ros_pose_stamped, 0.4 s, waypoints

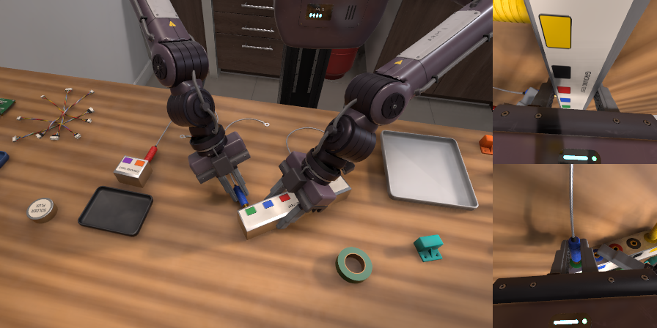R 565 -225 24, 31 41 -86, -42 87 26, 15. L 607 -146 22, 22 -52 -82, 92 39 0, 51. Camera 898 -203 562, -60 -1 -80, -2 100 0
right_pose: {position: {x: 0.5653, y: -0.2250, z: 0.0236}, orientation: {x: -0.184, y: 0.947, z: 0.176, w: 0.196}}
right_gripper: {position: 0.0148}
left_pose: {position: {x: 0.6074, y: -0.1456, z: 0.0218}, orientation: {x: 0.526, y: 0.797, z: -0.163, w: 0.248}}
left_gripper: {position: 0.0510}

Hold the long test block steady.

right_pose: {position: {x: 0.5739, y: -0.2222, z: 0.0291}, orientation: {x: -0.184, y: 0.942, z: 0.180, w: 0.215}}
right_gripper: {position: 0.0002}
left_pose: {position: {x: 0.5933, y: -0.1559, z: 0.0226}, orientation: {x: 0.544, y: 0.784, z: -0.179, w: 0.240}}
left_gripper: {position: 0.0409}
